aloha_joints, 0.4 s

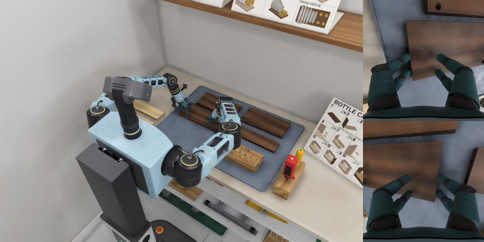R joints 78 8 -99 47 -81 57 -55, 608 -10 32, 12 31 -94, 4 -95 -30, 51, tips 19 -33 131, 19 34 131, -19 34 131, -19 -33 131. L joints 79 35 -99 59 -75 60 -73, 607 213 32, 11 -30 -95, -4 -95 30, 50, tips 19 33 131, 19 -33 131, -19 -36 131, -19 33 131. Torso joints 757. Base. Camera -425 -671 1291, 53 47 -71, 60 -79 -8
[1.373, 0.616, -1.719, 1.026, -1.308, 1.041, -1.283, 0.45, 0.019, 0.033, 0.131, 0.019, -0.033, 0.131, -0.019, -0.036, 0.131, -0.019, 0.033, 0.131, 1.367, 0.138, -1.737, 0.826, -1.409, 0.999, -0.960, 0.46, 0.019, -0.033, 0.131, 0.019, 0.034, 0.131, -0.019, 0.034, 0.131, -0.019, -0.033, 0.131, 0.757, 0.000, 0.000, 0.000]

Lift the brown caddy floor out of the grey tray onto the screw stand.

[1.367, 0.610, -1.717, 1.029, -1.307, 1.029, -1.277, 0.45, 0.019, 0.033, 0.132, 0.019, -0.032, 0.131, -0.019, -0.031, 0.131, -0.019, 0.033, 0.131, 1.360, 0.116, -1.733, 0.797, -1.406, 0.998, -0.968, 0.45, 0.019, -0.034, 0.131, 0.019, 0.033, 0.131, -0.019, 0.033, 0.131, -0.019, -0.033, 0.131, 0.757, 0.000, 0.000, 0.000]
